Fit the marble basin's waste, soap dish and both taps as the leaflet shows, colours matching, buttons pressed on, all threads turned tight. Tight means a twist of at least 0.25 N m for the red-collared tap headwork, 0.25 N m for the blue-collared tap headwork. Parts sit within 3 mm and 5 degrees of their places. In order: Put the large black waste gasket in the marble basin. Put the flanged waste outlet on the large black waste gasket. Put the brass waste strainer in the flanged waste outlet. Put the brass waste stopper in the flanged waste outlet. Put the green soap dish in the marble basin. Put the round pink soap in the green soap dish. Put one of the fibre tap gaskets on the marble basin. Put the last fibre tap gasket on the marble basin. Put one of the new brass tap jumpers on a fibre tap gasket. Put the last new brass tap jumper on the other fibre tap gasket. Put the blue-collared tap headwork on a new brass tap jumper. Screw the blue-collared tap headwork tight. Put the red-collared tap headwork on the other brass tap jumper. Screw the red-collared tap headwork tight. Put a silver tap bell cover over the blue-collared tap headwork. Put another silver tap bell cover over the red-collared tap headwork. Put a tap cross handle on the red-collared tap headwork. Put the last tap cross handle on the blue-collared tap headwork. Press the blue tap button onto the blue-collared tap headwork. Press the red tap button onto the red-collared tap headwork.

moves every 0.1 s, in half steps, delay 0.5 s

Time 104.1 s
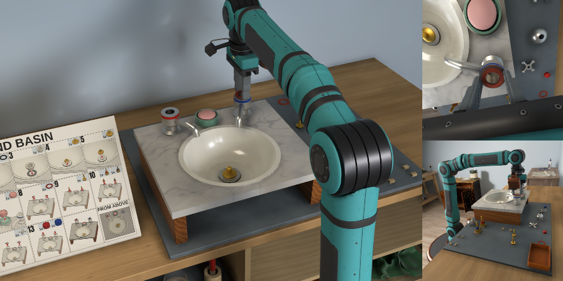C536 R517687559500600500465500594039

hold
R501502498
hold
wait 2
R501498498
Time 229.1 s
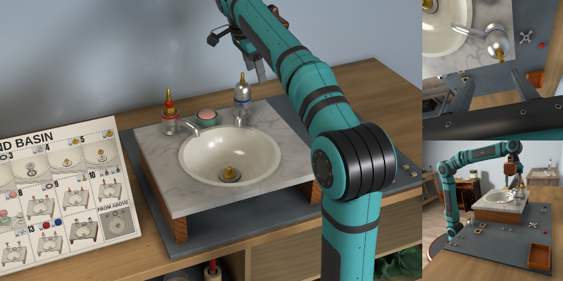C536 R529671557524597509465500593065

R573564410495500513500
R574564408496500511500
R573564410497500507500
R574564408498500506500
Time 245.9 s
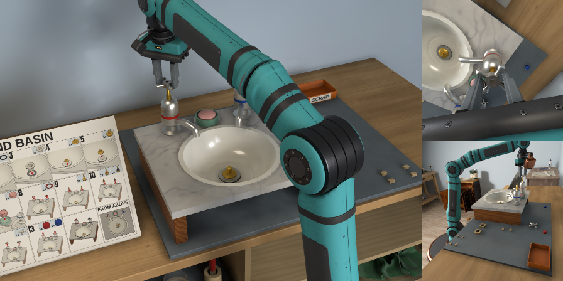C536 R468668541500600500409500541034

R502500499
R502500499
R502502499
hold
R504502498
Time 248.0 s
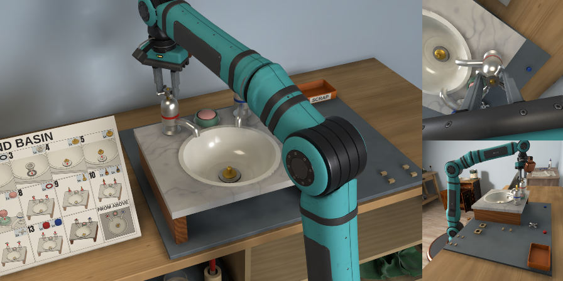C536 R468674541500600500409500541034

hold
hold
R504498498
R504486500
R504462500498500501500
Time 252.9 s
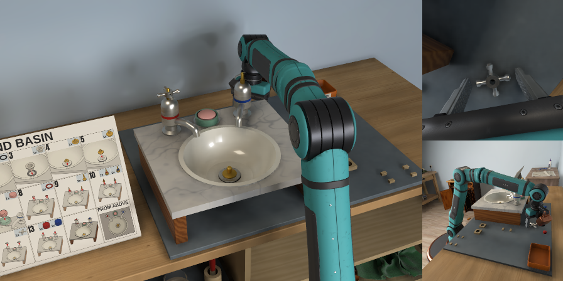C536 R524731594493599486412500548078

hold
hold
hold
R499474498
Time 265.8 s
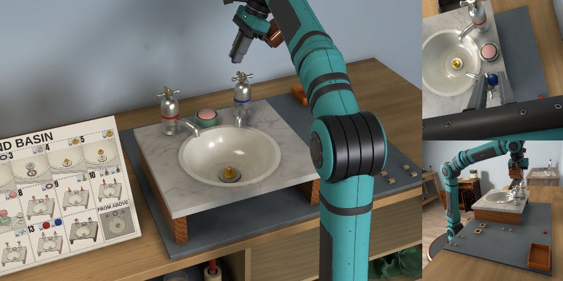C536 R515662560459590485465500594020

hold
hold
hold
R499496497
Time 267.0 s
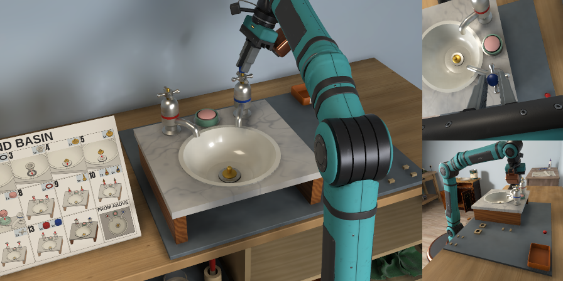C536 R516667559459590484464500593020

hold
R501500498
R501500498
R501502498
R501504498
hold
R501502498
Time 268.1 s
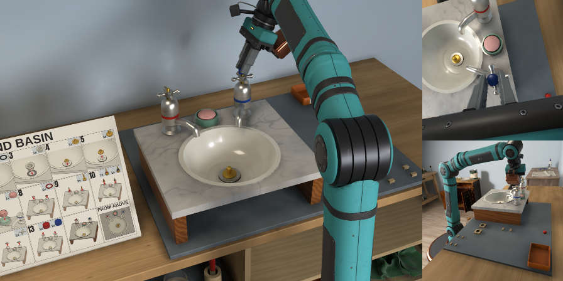C536 R516669559459590484464500593020

R499506497
R499506497
R499510497
R499512497
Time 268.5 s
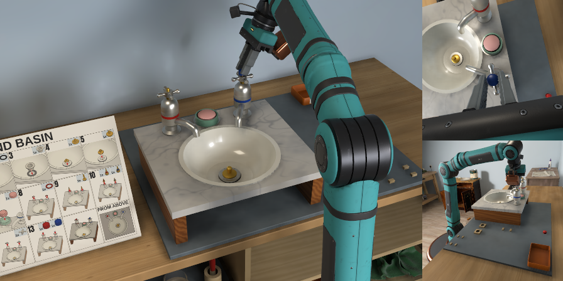C536 R516669559459590484464500593020

R499514497
R499516497
R499518497
R499520497
hold
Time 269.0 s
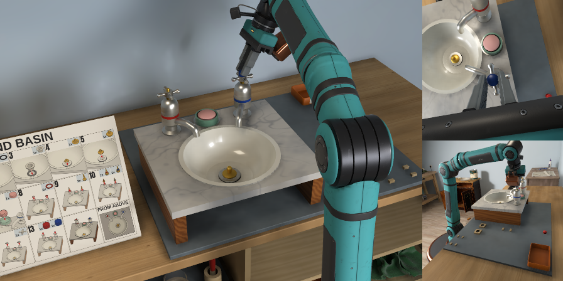C536 R516670559459590485464500593020

hold
hold
R499506497
R499496497
R499494497
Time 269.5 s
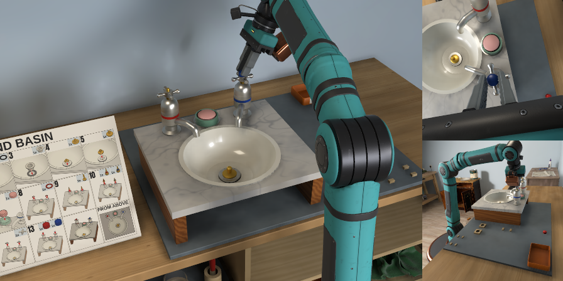C536 R516670559458590485465499594020

hold
hold
R500496496
hold
hold
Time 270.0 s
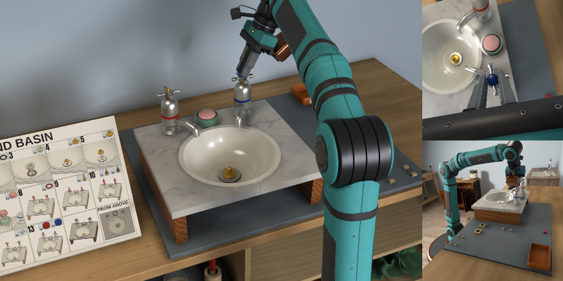C536 R516670559459590484464500593020

hold
R499498497500500500500
hold
hold
hold
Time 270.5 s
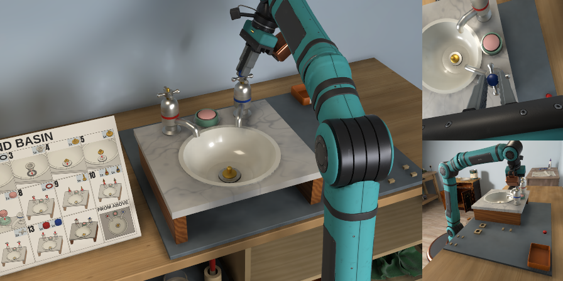C536 R516670559459590485465500594020

R499498497500500500512
hold
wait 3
R502480501501500498500
R503456508501500496504
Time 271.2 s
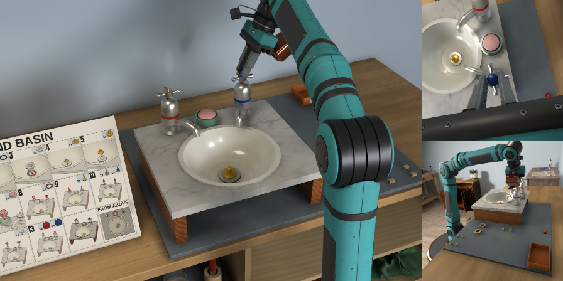C536 R516670559459590485465499594032

R509450533504500489500
R519468569507500481500
R525508597508500478500
R527546611508500479500
R526576606506500485500
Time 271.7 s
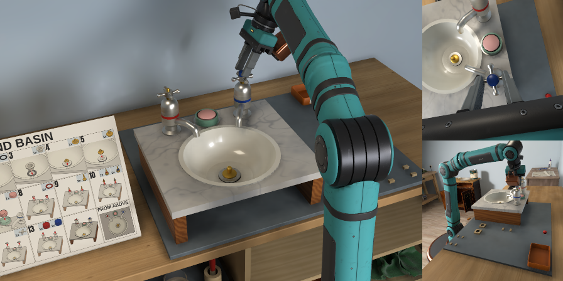C536 R516669559459590485465500594036

R524592599504500489500
R523600592504500491500
R521602590504500489500
R522604588506500485500
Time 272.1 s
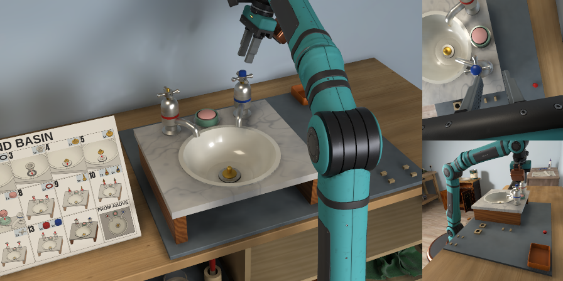C536 R519665571469594489464500593036

R523606586509500482500
R523610584510500478500
R522610581512500475500
R520612576510500474500
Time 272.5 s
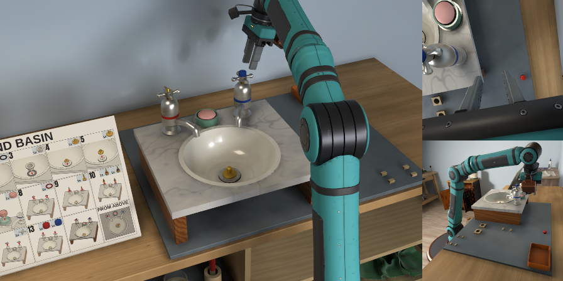C536 R523681589475596490464500593036

R516614570509500476500
R512604552507500481500
R507588531
R505558510
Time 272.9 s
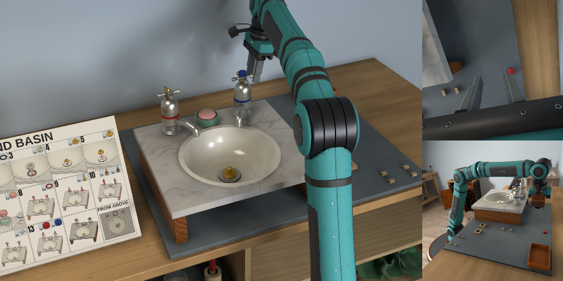C536 R527700604486599495464500593036

R502530501
hold
hold
hold
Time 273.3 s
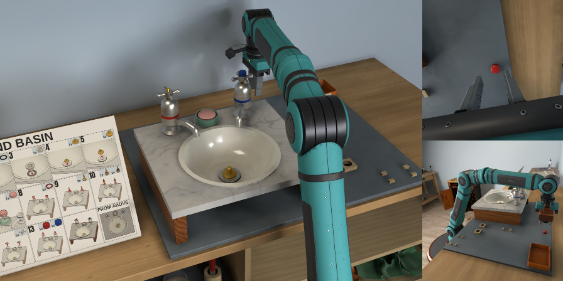C536 R530719615499600499464500593036

R499508497
R499520497503502499500
R499530497
R501530498
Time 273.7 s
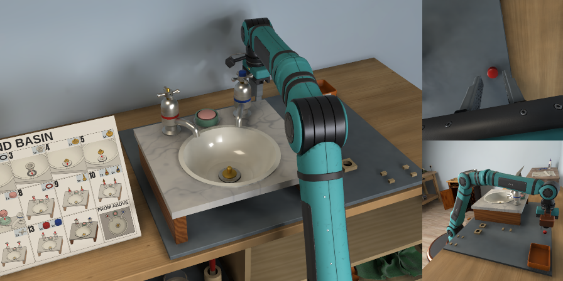C536 R531725616500600500464500593036

R501522498500500500500
R501514498
hold
hold
hold
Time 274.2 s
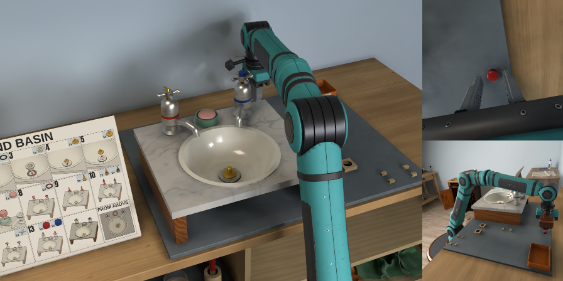C536 R530728616500600501465500594036

R500496500500500500472
hold
hold
hold
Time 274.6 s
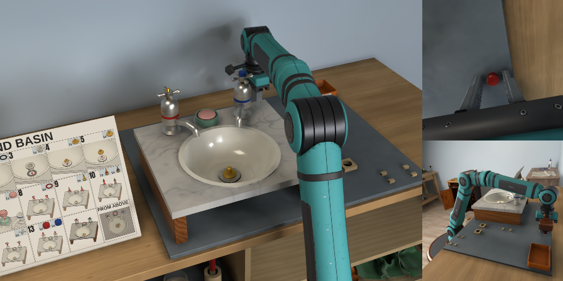C536 R531732616500600500465500594036

hold
hold
R498474495
R493450489
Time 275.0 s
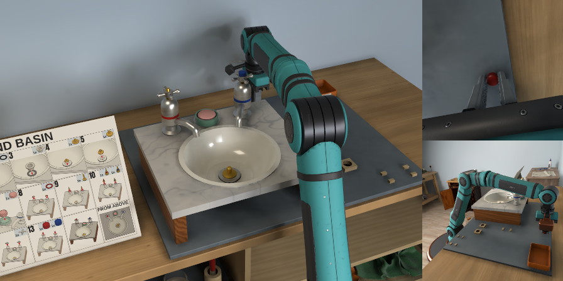C536 R531732616500600500465500594020

R478418473
R462404454
R446398435
R434398424
R428406418
R427408415
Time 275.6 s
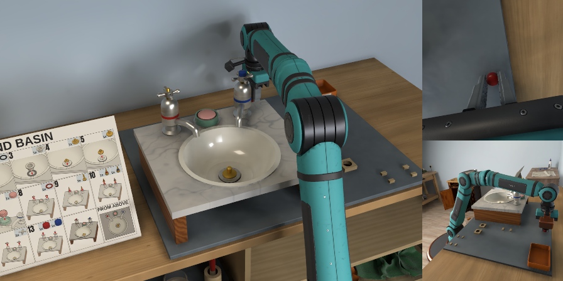C536 R530727616500600500465500594020

R428412413
R429410411
R429412411
R428412413
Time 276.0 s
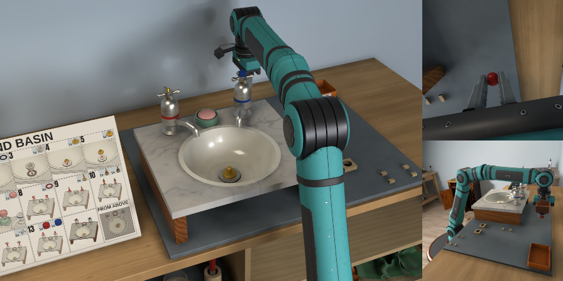C536 R519708603500600501465500594020

R429412411
R431412412
R429412409
R429414409
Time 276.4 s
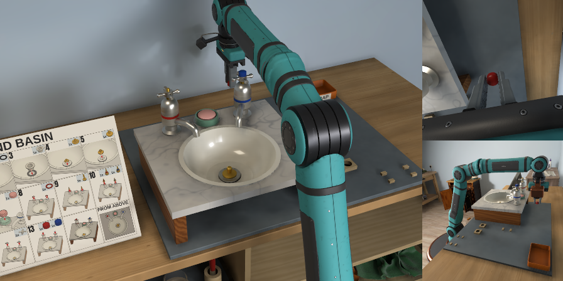C536 R507693589500600501465500594020

R427418409
R428420407
R425428404
R424438401
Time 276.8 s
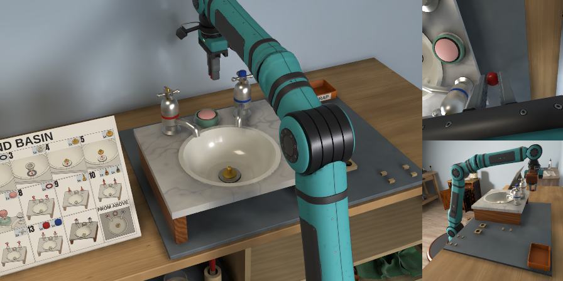C536 R496681576501600501465500594020

R422466400
R426496406
R447530431
R472546460
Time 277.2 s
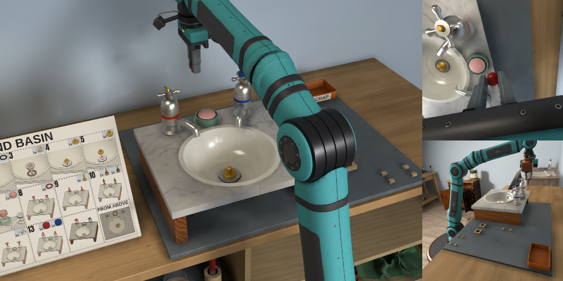C536 R482665558501600501465500594020

R493540485
hold
hold
hold
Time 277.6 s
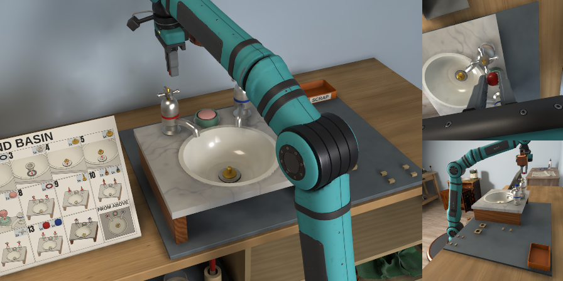C536 R470662544501600501465500594020

hold
hold
hold
hold
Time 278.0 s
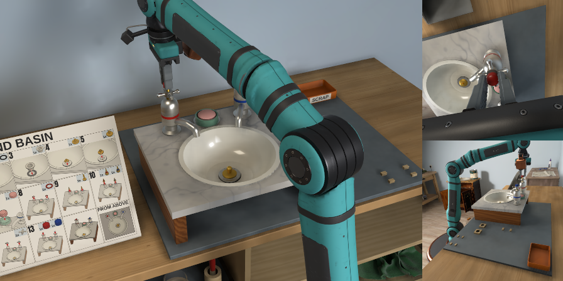C536 R468668541500600500465500594020

R504498500
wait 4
R503498497
R503500497
R503502497
hold
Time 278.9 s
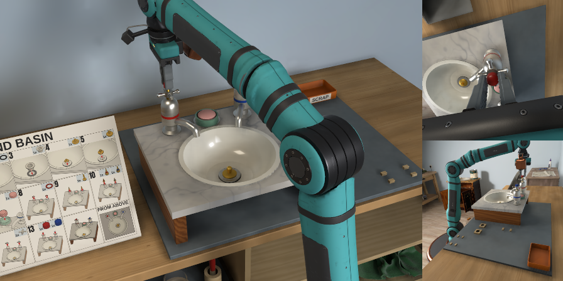C536 R468668541500600500465500594020

R503500499
R503500499
R503502499
R503502499
R503502499
R503502499
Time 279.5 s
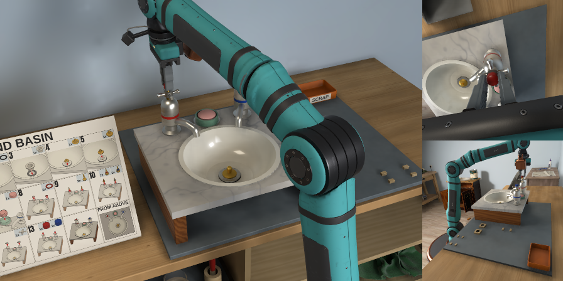C536 R468669541500600500465500594020

R503502499
R503504499
R503504497
R503506497
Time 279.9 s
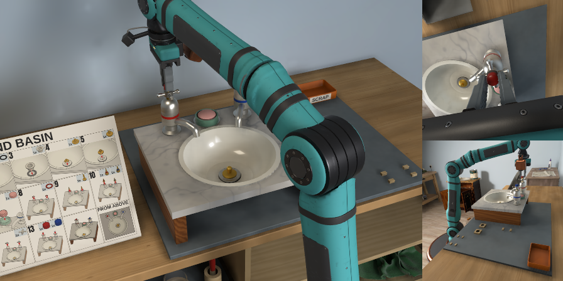C536 R468670541500600500465500594020

R503504497
R503506499501500498500
R503508499
R503510499
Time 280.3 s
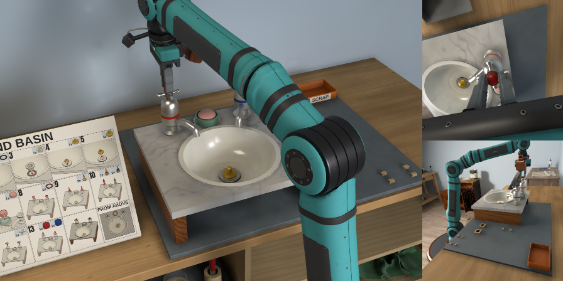C536 R468671541500600500465500594020

R503514499
R503516499
R503518499
R503522499
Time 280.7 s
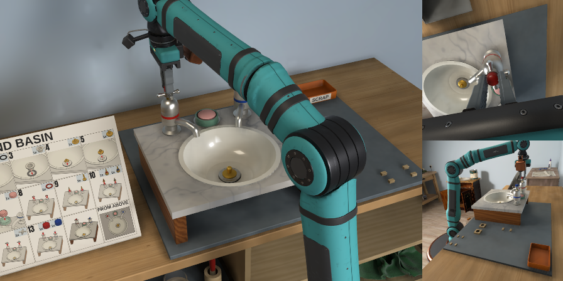C536 R468671541501600501465499594020

hold
R503522499498500499500
hold
hold
hold
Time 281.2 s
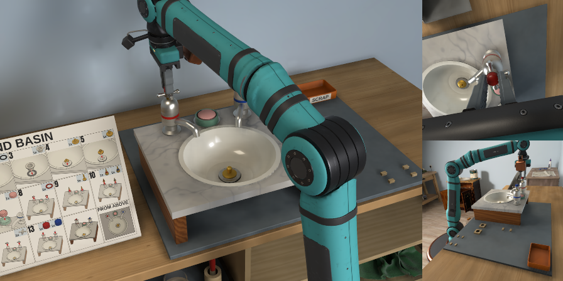C536 R468671541501600501465499594020

R503518499
R503514499
R503510497
R505504498501500498500
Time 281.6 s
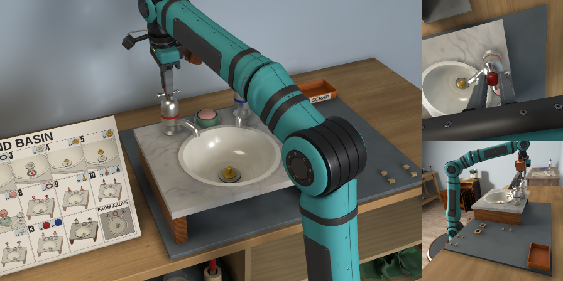C536 R468671541500600501465499594020

R505500498502500494500
R507494498505500491500
R509490499506500489500
R511484500508500490500
R511484498507500492500
R510486497
R510488497
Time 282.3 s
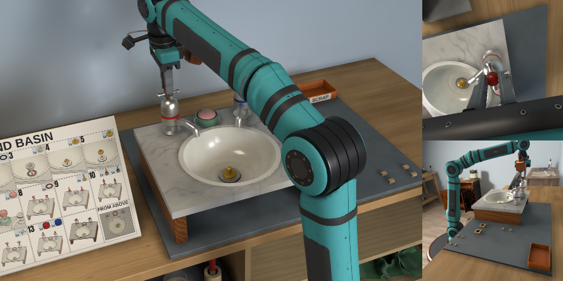C536 R468672541501600501465499593020

hold
R510490497
R509492499
R509494499
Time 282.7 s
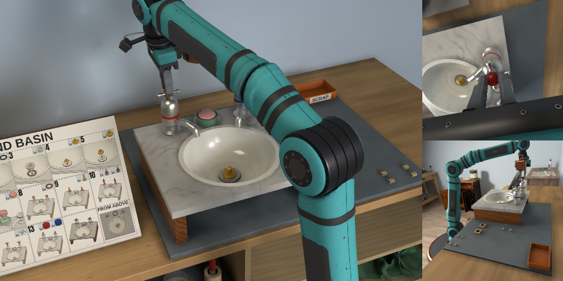C536 R468671541507600505464498593020

R509496499
R509498499
R509500499
R509504499
R509506499
R509508499
R509512499
R509514499
R509516499
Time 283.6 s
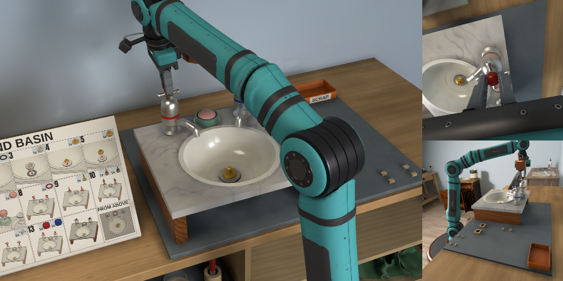C536 R468671541506600505464497593020

R509518499
R509522499
R509524499
R509526499
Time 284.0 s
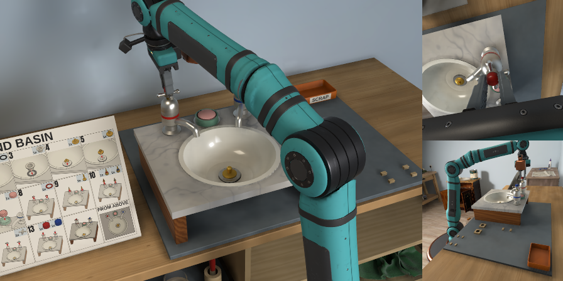C536 R468672541506600506464496593020

R503498499500500500500
R505498498499500497500
hold
hold
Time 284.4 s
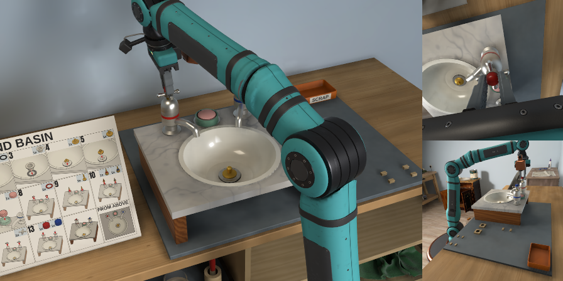C536 R468672541506600507464496593020

hold
hold
R507498498
R510496497499502497500
